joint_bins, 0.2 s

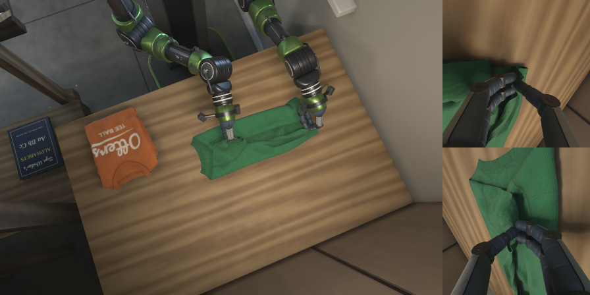R joints -29 0 113 -44 -60 -135, 567 -77 43, 46 -8 -88, -86 19 -47, 0, tips 0 -5 146, 12 7 147, -12 5 147. L joints -5 6 105 -10 -46 -165, 652 190 36, 44 -3 -90, 89 11 43, 0, tips 0 4 146, 12 -8 147, -12 -7 147. Torso joints 542. Base. Camera 754 -197 973, -18 8 -98, 44 90 0

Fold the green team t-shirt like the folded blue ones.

128 127 129 128 128 128 0 128 128 128 128 128 128 128 128 128 128 128 128 128 128 128 0 128 128 128 128 128 128 128 128 128 128 128 128 128
